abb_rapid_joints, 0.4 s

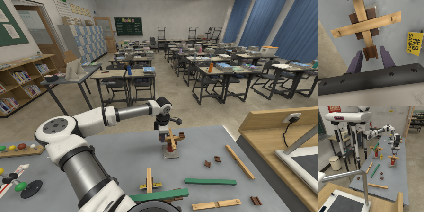R joints -51 102 91 121 80 84 21, 647 -71 169, 0 1 -100, -100 1 0, 44. Torso joints 674. Base. Camera 257 -10 681, 80 -9 -59, -11 -99 0
MoveAbsJ [-50.7,101.6,90.5,121.0,80.3,84.1,21.0], vmax, fine, tool0;
g_MoveTo 44.3;
Set_torso [674.5];
Set_base [0.0,0.0,0.0];

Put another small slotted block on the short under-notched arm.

MoveAbsJ [-49.1,104.7,86.4,120.7,75.5,86.1,15.2], vmax, fine, tool0;
g_MoveTo 52.3;
